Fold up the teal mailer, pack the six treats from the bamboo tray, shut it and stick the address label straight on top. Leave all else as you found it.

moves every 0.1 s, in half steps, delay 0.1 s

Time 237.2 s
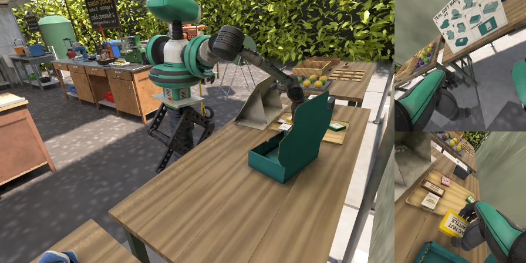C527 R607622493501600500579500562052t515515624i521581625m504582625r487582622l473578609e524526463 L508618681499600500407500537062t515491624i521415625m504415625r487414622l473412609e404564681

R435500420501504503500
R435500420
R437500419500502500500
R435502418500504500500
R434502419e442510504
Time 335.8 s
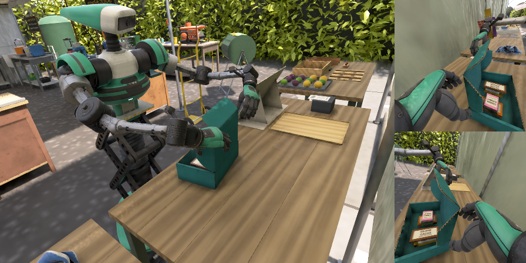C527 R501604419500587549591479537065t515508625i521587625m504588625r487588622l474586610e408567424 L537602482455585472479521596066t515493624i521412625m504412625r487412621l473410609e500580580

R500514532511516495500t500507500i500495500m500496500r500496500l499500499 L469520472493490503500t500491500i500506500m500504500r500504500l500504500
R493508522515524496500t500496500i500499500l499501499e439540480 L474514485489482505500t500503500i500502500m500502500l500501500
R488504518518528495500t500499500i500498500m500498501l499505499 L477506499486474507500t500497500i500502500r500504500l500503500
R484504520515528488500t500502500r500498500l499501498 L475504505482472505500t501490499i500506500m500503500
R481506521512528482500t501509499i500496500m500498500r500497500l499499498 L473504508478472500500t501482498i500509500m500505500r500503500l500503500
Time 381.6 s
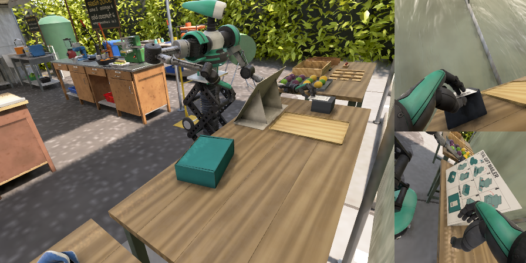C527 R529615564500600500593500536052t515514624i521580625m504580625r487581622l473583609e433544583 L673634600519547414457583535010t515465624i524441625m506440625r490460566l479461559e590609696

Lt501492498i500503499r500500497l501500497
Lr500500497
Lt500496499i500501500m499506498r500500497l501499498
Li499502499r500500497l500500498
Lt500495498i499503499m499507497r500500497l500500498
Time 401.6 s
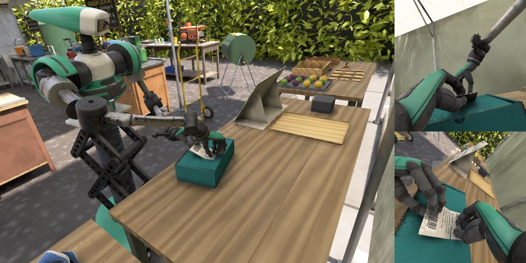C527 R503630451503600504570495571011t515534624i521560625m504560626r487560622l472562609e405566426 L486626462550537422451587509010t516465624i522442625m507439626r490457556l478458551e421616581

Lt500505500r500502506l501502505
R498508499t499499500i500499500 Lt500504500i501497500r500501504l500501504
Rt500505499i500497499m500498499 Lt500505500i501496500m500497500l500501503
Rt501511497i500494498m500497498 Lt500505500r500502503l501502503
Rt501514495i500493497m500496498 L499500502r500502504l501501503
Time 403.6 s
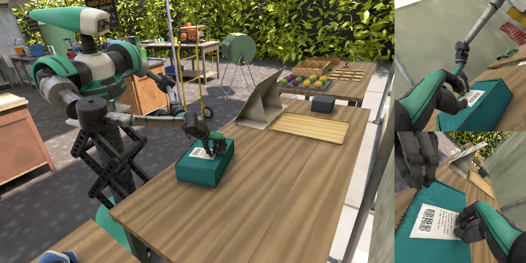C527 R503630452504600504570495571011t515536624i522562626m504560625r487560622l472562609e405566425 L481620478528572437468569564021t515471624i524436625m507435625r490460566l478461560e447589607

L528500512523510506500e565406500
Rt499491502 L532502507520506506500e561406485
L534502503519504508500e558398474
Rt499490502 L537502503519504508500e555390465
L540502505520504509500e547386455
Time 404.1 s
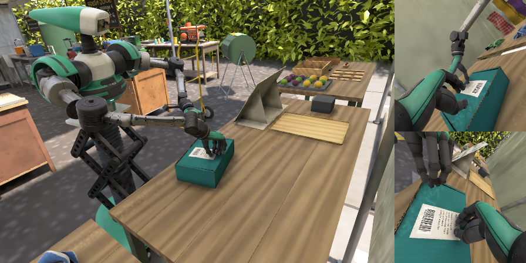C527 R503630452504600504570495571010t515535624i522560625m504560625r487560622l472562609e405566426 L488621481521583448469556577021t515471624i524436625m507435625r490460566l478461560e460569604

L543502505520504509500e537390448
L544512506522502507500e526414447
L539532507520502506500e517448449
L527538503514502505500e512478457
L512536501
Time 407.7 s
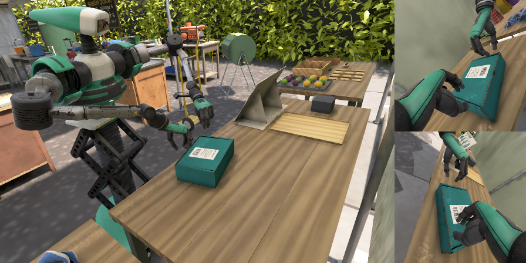C527 R467619451504600502588496548024t515528625i521566625m504566625r487566622l472568609e369550401 L497618499513592464471539588033t515477625i524429625m507430625r490460566l478461560e461539607

R446484454498494503500t500496500i500504500m500504500r500504500l500504500 L490486565t500504500i500496500m500495500
R444484455499494502500t500496500i500504500m500504500r500504500l500504500 L488484564498504499500e448528571
R444484455501494503500t500496500i500504500m500504500r500504500l500504500e435490492 L488484564497506501500t500505500i500496500m500496500
R445486456499494504500t500495500i500504500m500504500r500504500l500504500 L490488568499506502500
R448482455499494502500i500504500m500504500r500503500l500504500 L490486568t500505500i500496500m500496500
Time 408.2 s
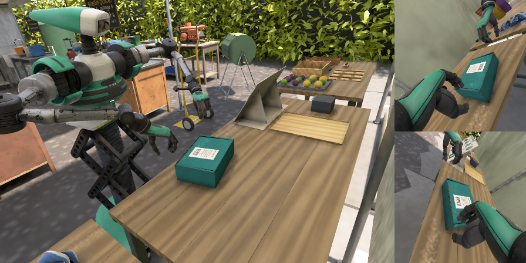C527 R452615438502600501585498552036t515522625i521572625m504572625r487573622l472575609e351548398 L494614517511592462475540588044t515483624i524424625m507423625r490460566l478461560e447547626

R446486454501492503500t500495500i500505500m500504500r500504500l501505500 L489488567500504500500i500496500
R445484453499494504500m500504500r500504500 L488486564500506500500t500504500i500495500m500496500
R444486455499494504500t500495500i500504500m500505500r500505500l500504500 L491486564499506502500t500504500m500497500
R459488465i500503500 L493490550
R482494483499498502500m500502500 L496496524t500501500
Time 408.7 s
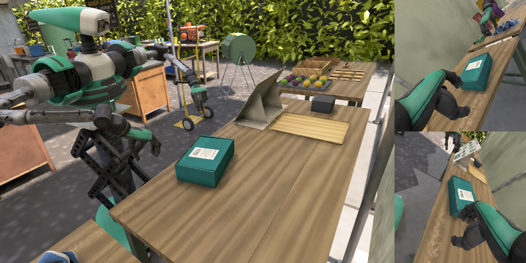C527 R438611427501600500582499557048t515516625i521578625m504579625r487579622l473581610e338548400 L491611533510592461479540589055t515488624i524418625m507418625r490460566l478461560e434550636

L501500503500502500500
hold
L503500499500500500500
hold
hold
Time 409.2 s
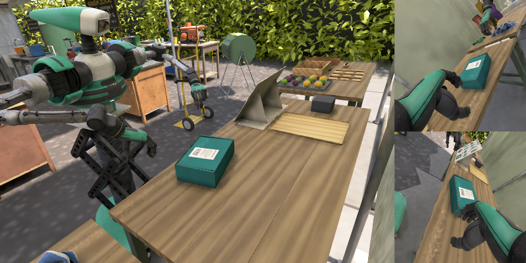C527 R436610425500600500582500558052t515514625i521580625m504580625r487581622l472582610e335548400 L491610536509591461479541589057t515489624i524417625m507418625r490460566l478461560e432550637

hold
hold
R500500500
hold
hold
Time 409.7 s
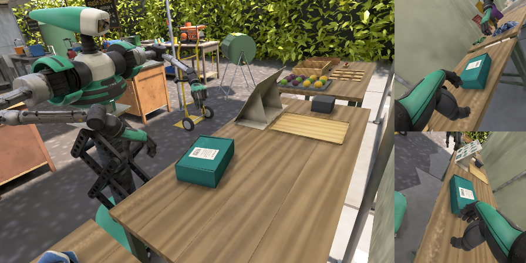C527 R436610425500600500582500557052t515514625i521580625m504580625r487581622l472582610e335548400 L491610536509591460479541589057t515489624i524417625m507418625r490460566l478461560e432550637

hold
hold
hold
hold
hold
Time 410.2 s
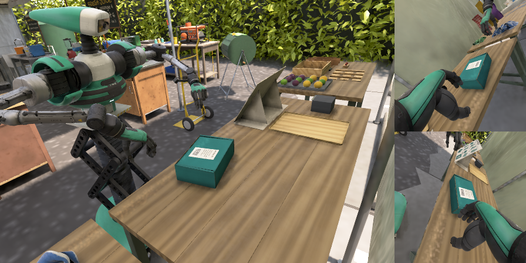C527 R436610425500600500582500557052t515514625i521580625m504580625r487581622l472582610e335548400 L491610536509591460479541589057t515489624i524417625m507418625r490460566l478461560e432550637

done
